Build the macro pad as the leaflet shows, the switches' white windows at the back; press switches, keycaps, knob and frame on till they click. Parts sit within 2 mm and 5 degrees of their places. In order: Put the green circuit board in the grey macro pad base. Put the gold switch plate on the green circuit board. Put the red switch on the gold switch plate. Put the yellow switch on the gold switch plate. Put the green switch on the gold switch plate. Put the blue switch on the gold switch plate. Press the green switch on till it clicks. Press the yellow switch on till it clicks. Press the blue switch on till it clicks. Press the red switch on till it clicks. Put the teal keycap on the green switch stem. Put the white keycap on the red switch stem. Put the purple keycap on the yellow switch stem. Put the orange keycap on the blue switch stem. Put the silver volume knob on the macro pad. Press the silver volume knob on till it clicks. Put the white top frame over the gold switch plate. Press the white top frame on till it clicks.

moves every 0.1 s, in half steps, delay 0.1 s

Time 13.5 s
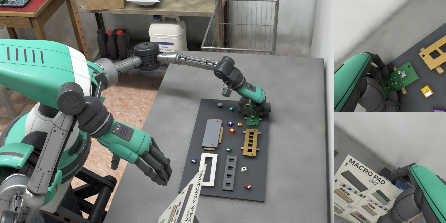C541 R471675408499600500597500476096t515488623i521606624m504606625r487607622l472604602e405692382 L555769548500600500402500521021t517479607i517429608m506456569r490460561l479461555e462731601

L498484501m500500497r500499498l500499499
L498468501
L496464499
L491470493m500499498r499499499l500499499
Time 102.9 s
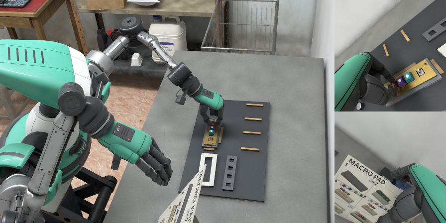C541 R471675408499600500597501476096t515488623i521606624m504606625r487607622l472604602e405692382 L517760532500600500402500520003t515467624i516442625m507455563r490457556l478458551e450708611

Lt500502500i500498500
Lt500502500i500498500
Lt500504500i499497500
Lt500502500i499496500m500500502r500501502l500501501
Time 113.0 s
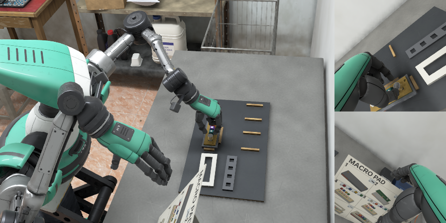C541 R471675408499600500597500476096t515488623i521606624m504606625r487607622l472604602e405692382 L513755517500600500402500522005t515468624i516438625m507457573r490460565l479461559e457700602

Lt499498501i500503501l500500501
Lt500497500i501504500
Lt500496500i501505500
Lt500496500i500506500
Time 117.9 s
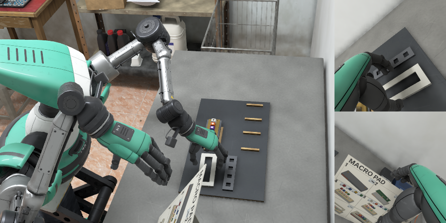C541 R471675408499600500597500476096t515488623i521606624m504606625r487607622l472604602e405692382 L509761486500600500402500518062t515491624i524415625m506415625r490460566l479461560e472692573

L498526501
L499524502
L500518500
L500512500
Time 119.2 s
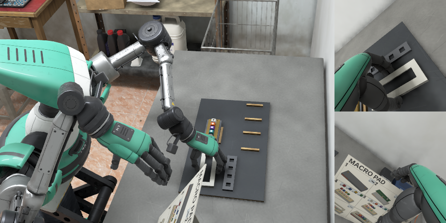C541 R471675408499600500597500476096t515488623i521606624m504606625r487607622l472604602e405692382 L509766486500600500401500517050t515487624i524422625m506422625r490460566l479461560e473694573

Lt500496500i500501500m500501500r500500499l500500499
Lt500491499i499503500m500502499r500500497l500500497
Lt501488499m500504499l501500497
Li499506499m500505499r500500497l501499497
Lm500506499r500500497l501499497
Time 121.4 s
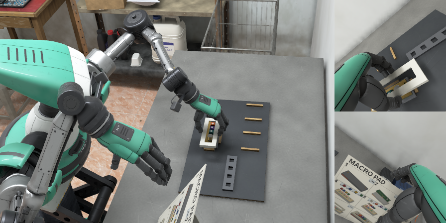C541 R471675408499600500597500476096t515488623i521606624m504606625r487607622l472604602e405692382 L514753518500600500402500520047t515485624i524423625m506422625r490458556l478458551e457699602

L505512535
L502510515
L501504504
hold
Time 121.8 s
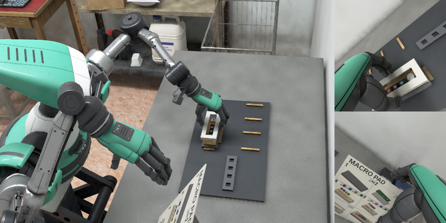C541 R471675408499600500597500476096t515488623i521606624m504606625r487607622l472604602e405692382 L515756527500600500402500522047t515485624i524423625m506422625r490458556l478458551e452704608

hold
L500506500
L500512500500498500500
L500518500
L500518500
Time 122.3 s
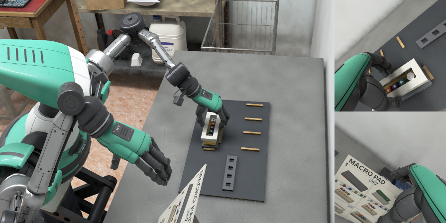C541 R471675408499600500597500476096t515488623i521606624m504606625r487607622l472604602e405692382 L515757527500600501402500521047t515485624i524423625m506422625r490458556l478458551e452704608

L500514500
L500508500
L500504500
hold
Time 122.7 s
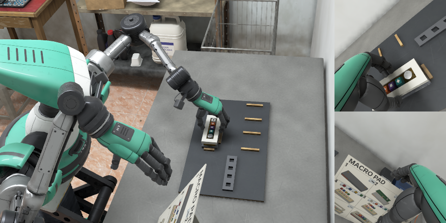C541 R471675408499600500597500476096t515488623i521606624m504606625r487607622l472604602e405692382 L516761527500600501402500521047t515485624i524423625m506422625r490458556l478458551e453705608

hold
L498500499
L498502499
L500504500
L500506500
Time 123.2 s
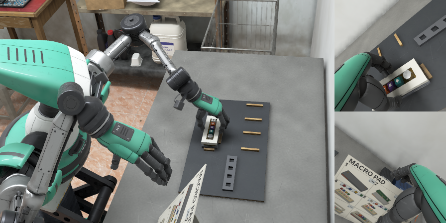C541 R471675408499600500597500476096t515488623i521606624m504606625r487607622l472604602e405692382 L515761527500600501402500521047t515485624i524423625m506422625r490458556l478458551e453705608

L500506500
L500506500
L500506500
L498504499t501490499i500505500m500505499r500499500
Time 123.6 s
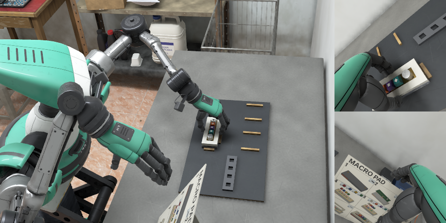C541 R471675408499600500597500476096t515488623i521606624m504606625r487607622l472604602e405692382 L516763527500600501402500521047t515485624i524423625m506422625r490458556l478458551e453705608

Lt500496500i500502500m500502500
Lt500501500i500499500m500499500r500501500
Lt500501500i500499500m500499500r500501500
Lt500502500i500498500m500498500
Lt500502500i500498500m500497500
Lt500503500i500497500m500497500
Lm500497500r500501502l500501502
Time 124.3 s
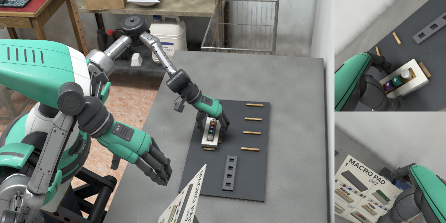C541 R471675408499600500597500476096t515488623i521606624m504606625r487607622l472604602e405692382 L515763527500600501402500521054t515488625i524420625m506419626r490458556l478458551e453706608

Lt500501500r500501504l501502503
Ll501502505
Lr500500506
hold
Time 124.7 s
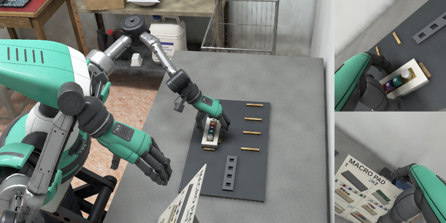C541 R471675408499600500597500476096t515488623i521606624m504606625r487607622l472604602e405692382 L515763527500600501402500521057t515490625i524418625m506417626r490459560l479461555e453706608

L500500500r500500504l500500502
hold
Lr500500502l500500502
L500498500
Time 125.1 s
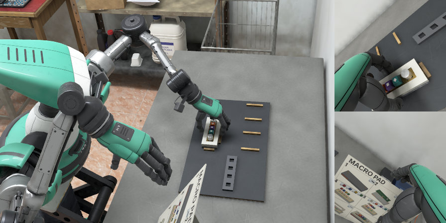C541 R471675408499600500597500476096t515488623i521606624m504606625r487607622l472604602e405692382 L515763527500600501402500521057t515490625i524418625m506417626r490460565l478461558e453706608

L499490502
L498482501498502499500t500497500i500503500m500503500l501500501
L498480499t500492500i500509500m500509500
L498482499t500488500i500512500m500512500
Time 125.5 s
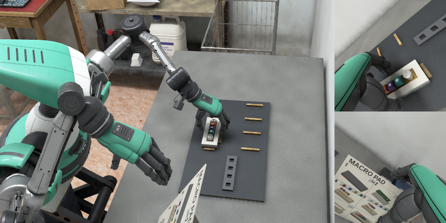C541 R471675408499600500597500476096t515488623i521606624m504606625r487607622l472604602e405692382 L515761527500600500402500522054t515488625i524420625m506419626r490459566l479461559e453706608

L500488500t500490500i499505500m500506500
Lt500496500i499504500m500505500
Lt500501500i500501500m500501500
Lt500495499i500505499m500504499r500500499l500500499
Lt500498500i500502500m500503500r500501500l500501500
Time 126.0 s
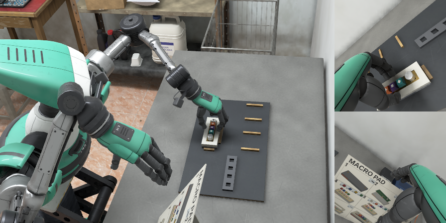C541 R471675408499600500597500476096t515488623i521606624m504606625r487607622l472604602e405692382 L515759527500600500402500522034t515479625i524430625m506429626r490459566l479461559e452705608

Lt500495499i500502500m500503499l500501500
Lt501486497i499507499m500507498r500500498l500500499
L498502499t500498500i500501500m500501500r500499500l500499500
L498512499t501492498i500505499m500504499r500499498l500499499
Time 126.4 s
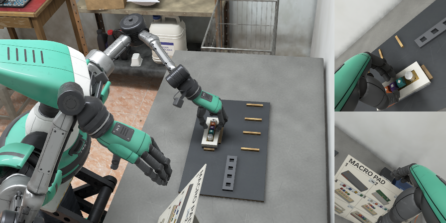C541 R471675408499600500597500476096t515488623i521606624m504606625r487607622l472604602e405692382 L515759527500600500402500522023t515471623i523434625m506434624r490460566l479461559e452705608

L500524500t499507502i501496501m500497502r500500501l500500501e503500497
L502528501m500497501e502500499
L499534502
L499536502t499508502i500495501
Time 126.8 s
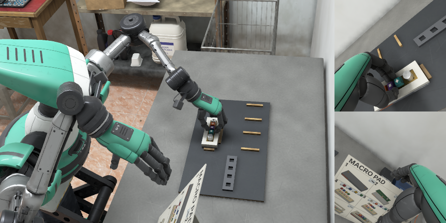C541 R471674408500600500597500476096t515488623i521606624m504606625r487607622l472604602e405692382 L515761526501600499402501522018t515468623i524436625m506435625r490460566l478461559e452705608

L499530502501500502500t500511502i500493501m500495501
L499512502t500520502i500487501m500489501
L499494504t501525502i501483501m500486501
L499482502t500525501i501483500m500486500
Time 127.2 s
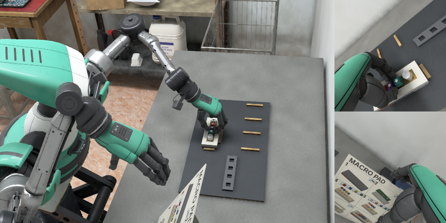C541 R471675408500600500597500476096t515488623i521606624m504606625r487607622l472604602e405692382 L515761526501600499402501522024t515470623i523432625m506430625r490460566l478461559e452705608

L499474502t500510500i500495500m500493500
L498480501t500496500i500503500m500502500
Lt500492500i500506500m500505500
Lt500493500
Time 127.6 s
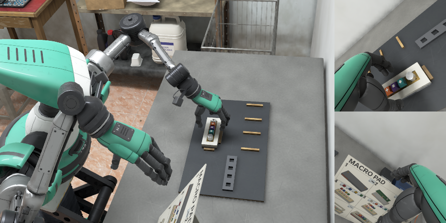C541 R471674408500600500597500476096t515488623i521606624m504606625r487607622l472604602e405692382 L515757527500600500402500522054t515489625i524420626m506420625r490460566l478461559e452705609

Lm500502500
L500494500
L498468499
L498442499t500503500i500497500m500497500
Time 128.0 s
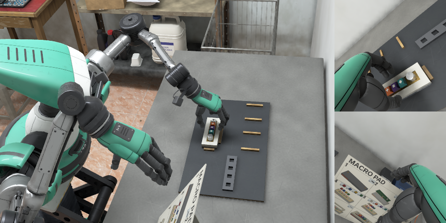C541 R471675408499600500597501476096t515488623i521606624m504606625r487607622l472604602e405692382 L515757527500600500402500522046t515484624i524423625m506423625r490460566l478461559e452705609

L495432505t500509500i500491500m500491500e489478501
L490434512t500514500i500486500m500486500
L484438527t500516500i500484500m500484500
L476446541
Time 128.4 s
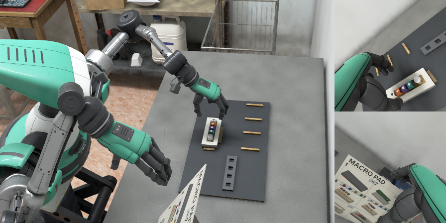C541 R471675408499600500597501476096t515488623i521606624m504606625r487607622l472604602e405692382 L514744528501600500402501522063t515492625i524414626m506414626r490460566l478461559e450701609

L470456548
L468464547
L476476535
L486486521
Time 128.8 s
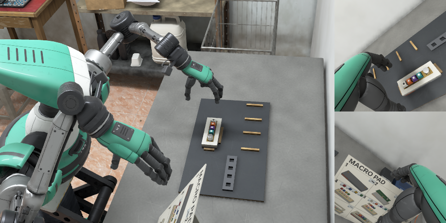C541 R471674408499600500597500476096t515488623i521606624m504606625r487607622l472604602e405692382 L508733538501600499402501522085t515503624i524403626m506403625r490460566l478461559e441706616

L495494511
L499498504
hold
hold
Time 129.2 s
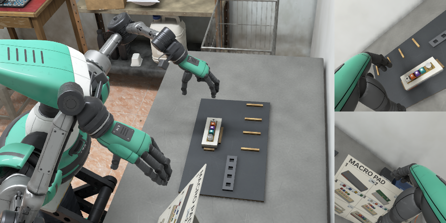C541 R471675408499600500597500476096t515488623i521606624m504606625r487607622l472604602e405692382 L507732540501600500402501522085t515503624i524403626m506403625r490460566l478461559e441707616

hold
hold
hold
hold
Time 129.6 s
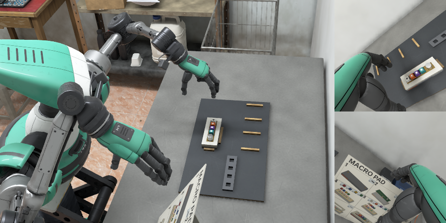C541 R471675408499600500597500476096t515488623i521606624m504606625r487607622l472604602e405692382 L507732540500600500402500522085t515503624i524403626m506403625r490460566l478461559e441707616

hold
hold
hold
hold
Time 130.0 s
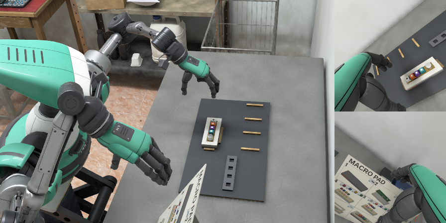C541 R471675408499600500597500476096t515488623i521606624m504606625r487607622l472604602e405692382 L507732540500600500402500522085t515503624i524403626m506403625r490460566l478461559e441707616

done
